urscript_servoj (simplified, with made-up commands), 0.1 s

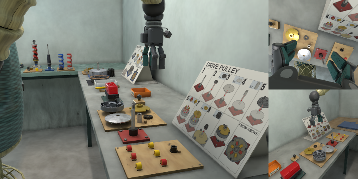R joints 149 25 32 111 -43 -60 59, 671 -150 1049, -1 -1 -100, -26 -96 1, 102. Torso joints 561. Camera 122 -948 1186, 49 84 -23, 87 -50 0
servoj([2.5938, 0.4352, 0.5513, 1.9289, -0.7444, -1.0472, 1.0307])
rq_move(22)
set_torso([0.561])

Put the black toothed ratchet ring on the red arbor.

servoj([2.5714, 0.4184, 0.5451, 1.9346, -0.7520, -1.0135, 1.0377])
rq_move(93)
